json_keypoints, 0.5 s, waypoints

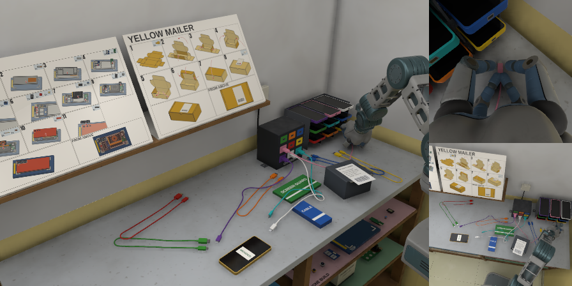R 757 -230 19, 59 -38 -71, -81 -32 -50, 17, tips 0 -26 158, 26 0 157, 0 10 156, -10 0 155. Base. Camera -368 1014 854, 78 -41 -47, -47 -88 -1
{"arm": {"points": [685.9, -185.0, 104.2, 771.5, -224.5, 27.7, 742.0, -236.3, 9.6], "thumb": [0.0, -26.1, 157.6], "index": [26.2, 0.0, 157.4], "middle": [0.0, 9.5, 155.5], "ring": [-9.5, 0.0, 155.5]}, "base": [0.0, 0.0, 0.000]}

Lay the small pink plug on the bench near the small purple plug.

{"arm": {"points": [686.3, -185.1, 110.4, 765.5, -226.9, 29.8, 747.8, -234.0, 19.0], "index": [26.4, 0.0, 157.3], "middle": [0.0, -5.5, 146.5], "ring": [6.7, 0.0, 146.0]}}
